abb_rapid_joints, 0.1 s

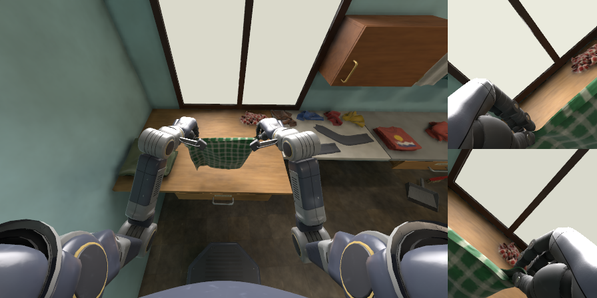R joints 25 21 -33 119 8 -79 7, 519 -149 1119, 34 6 -94, 93 14 34, 0, tips 18 51 122, 22 66 125, 3 60 125, -13 59 122, -28 61 109. L joints 22 24 -36 117 8 -79 10, 524 119 1119, 33 -7 -94, -92 18 -34, 0, tips 16 -41 125, 22 -53 127, 6 -51 125, -13 -47 122, -28 -49 109. Torso joints 712. Base. Head 0 52. Camera 109 0 1566, 62 0 -79, 0 -100 0
T_ROB_R: MoveAbsJ [24.8,21.3,-33.2,119.1,8.3,-79.3,7.0], vmax, fine, tool0;
T_ROB_R: g_MoveTo 0.0;
T_ROB_R: Set_thumb [17.9,51.3,121.9];
T_ROB_R: Set_index [21.7,65.6,124.6];
T_ROB_R: Set_middle [3.3,59.6,125.0];
T_ROB_R: Set_ring [-12.5,59.3,122.0];
T_ROB_R: Set_little [-27.7,61.1,109.4];
T_ROB_L: MoveAbsJ [22.4,23.7,-36.3,117.0,7.5,-78.8,10.4], vmax, fine, tool0;
T_ROB_L: g_MoveTo 0.0;
T_ROB_L: Set_thumb [15.8,-40.7,124.6];
T_ROB_L: Set_index [22.4,-53.4,126.5];
T_ROB_L: Set_middle [6.3,-50.5,125.4];
T_ROB_L: Set_ring [-12.6,-47.1,121.9];
T_ROB_L: Set_little [-28.0,-49.0,108.8];
Set_torso [711.9];
Set_base [0.0,0.0,0.0];
Set_head [0.1,51.9];

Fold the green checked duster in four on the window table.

T_ROB_R: MoveAbsJ [25.5,15.4,-34.3,119.5,5.9,-74.9,4.6], vmax, fine, tool0;
T_ROB_R: g_MoveTo 0.4;
T_ROB_R: Set_thumb [19.8,79.0,103.7];
T_ROB_R: Set_index [20.6,49.9,119.3];
T_ROB_R: Set_middle [4.3,48.9,120.3];
T_ROB_R: Set_ring [-12.5,59.4,122.0];
T_ROB_L: MoveAbsJ [24.3,16.9,-37.2,118.2,5.1,-74.6,7.8], vmax, fine, tool0;
T_ROB_L: Set_thumb [19.9,-78.0,103.8];
T_ROB_L: Set_index [18.5,-29.5,115.1];
T_ROB_L: Set_middle [5.2,-40.1,120.0];
T_ROB_L: Set_little [-27.9,-49.8,108.7];
Set_base [-0.1,0.0,0.0];
